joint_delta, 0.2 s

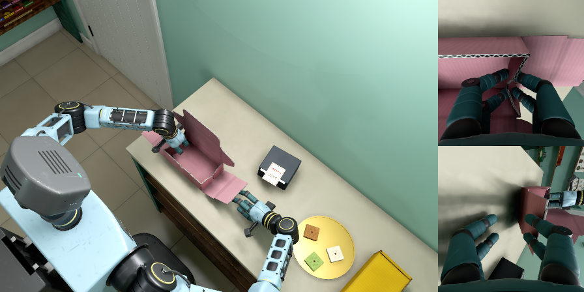R joints 33 51 -53 74 127 -64 -102, 469 -182 45, 3 87 -49, -4 49 87, 43, tips 18 -30 131, 19 29 131, -19 30 131, -19 -30 131. L joints 44 37 -63 101 46 -86 -38, 479 144 44, 19 0 -98, 4 100 0, 0, tips 17 4 128, 19 -9 127, -19 -5 129, -19 8 129. Torso joints 733. Base. Camera 104 -404 1270, 34 31 -89, 68 -74 1

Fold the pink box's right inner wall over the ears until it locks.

R497471498516494527519501t500500500i500500500m500500499 L497493495480503510488500t501483490i500524486m500529480r500469481 T499 B500500500
